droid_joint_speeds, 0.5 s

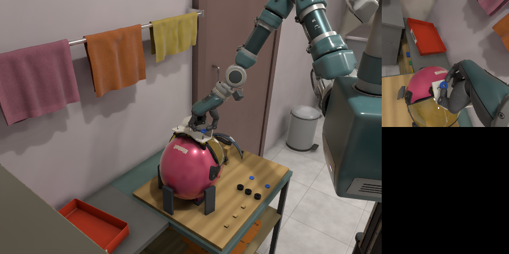R joints -23 142 -15 128 146 8 -22, 442 -272 1093, 1 1 -100, 94 34 1, 7, tips 18 31 107, 18 62 108, 7 44 67, -10 41 60, -21 40 54. Torso joints 822. Base. Camera 308 642 1639, 17 -85 -50, -98 -19 0

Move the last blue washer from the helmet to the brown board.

[0.26, -0.14, -0.02, 0.01, -0.14, -0.30, -0.06, 0.96, 0.000, 0.000, 0.000, 0.000, 0.000, 0.000, 0.000, 0.000, 0.000, 0.000, 0.000, 0.000, 0.000, 0.000, 0.000, 0.000, 0.000, 0.000, 0.000]
